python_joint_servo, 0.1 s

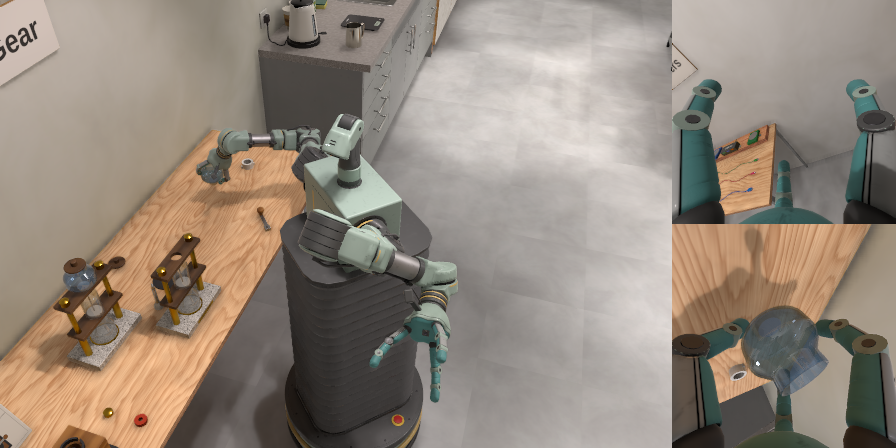R joints 131 123 -123 109 71 -93 81, 246 -731 150, 27 -51 -82, 37 -73 58, 81, tips 0 -51 146, 41 23 146, -41 24 146. L joints 138 17 67 144 1 -138 16, 201 624 546, 69 72 -7, 72 -69 0, 142, tips 0 82 147, 71 -41 147, -71 -41 147. Torso joints 373. Base. Camera 619 1147 1500, -33 -68 -66, -90 44 -1
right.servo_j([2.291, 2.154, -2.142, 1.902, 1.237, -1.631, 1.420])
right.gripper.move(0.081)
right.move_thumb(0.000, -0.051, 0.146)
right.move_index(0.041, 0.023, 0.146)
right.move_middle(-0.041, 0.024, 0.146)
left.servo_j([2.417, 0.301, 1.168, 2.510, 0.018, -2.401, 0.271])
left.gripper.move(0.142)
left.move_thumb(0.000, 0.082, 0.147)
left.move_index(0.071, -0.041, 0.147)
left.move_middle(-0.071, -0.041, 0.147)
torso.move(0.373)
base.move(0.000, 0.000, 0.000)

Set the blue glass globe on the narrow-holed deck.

right.servo_j([2.273, 2.062, -2.138, 2.021, 1.330, -1.742, 1.570])
right.gripper.move(0.066)
right.move_thumb(0.000, -0.038, 0.145)
right.move_index(0.023, 0.013, 0.142)
right.move_middle(-0.024, 0.014, 0.142)
left.servo_j([2.417, 0.301, 1.169, 2.510, 0.019, -2.401, 0.270])
